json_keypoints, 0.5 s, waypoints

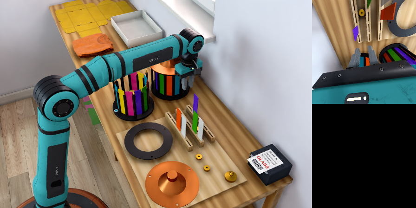R 767 6 198, -1 1 -100, -100 4 1, 24. Camera 84 -806 1072, 39 62 -68, 83 -56 -3
{"arm": {"points": [768.1, 5.7, 318.4, 789.4, 5.6, 198.3, 745.4, 7.4, 198.5]}}

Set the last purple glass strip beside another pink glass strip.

{"arm": {"points": [786.5, -36.6, 271.6, 807.9, -39.7, 151.6, 764.4, -32.8, 151.7]}}
